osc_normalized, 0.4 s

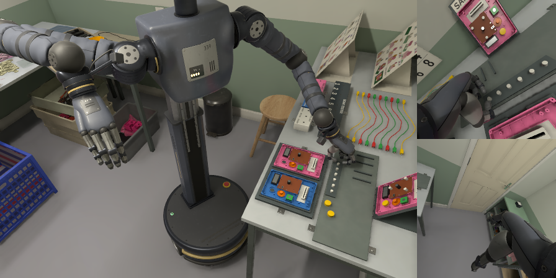R 330 -370 1266, 0 0 -100, 100 0 0, 96, tips 15 -12 123, 21 106 124, 4 106 125, -13 107 122, -28 104 102. L 456 414 823, 0 0 -100, -84 -54 0, 10, tips 18 -30 106, 17 -65 108, 6 -44 74, -10 -40 66, -21 -39 60. Base. Camera 900 -399 1740, -65 33 -68, 51 86 -7

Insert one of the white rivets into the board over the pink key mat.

[0.000, 0.000, 0.000, 0.000, 0.000, 0.000, -1.00, 0.000, 0.000, 0.000, 0.000, 0.000, 0.000, 0.000, 0.000, 0.000, 0.000, 0.000, 0.000, 0.000, 0.000, 0.000, -0.002, -0.001, -0.079, 0.005, 0.008, -0.009, 0.80, 0.000, 0.000, 0.000, 0.000, 0.000, 0.000, 0.000, 0.000, 0.000, 0.000, 0.000, 0.000, 0.000, 0.000, 0.000, 0.000, 0.000, 0.000]
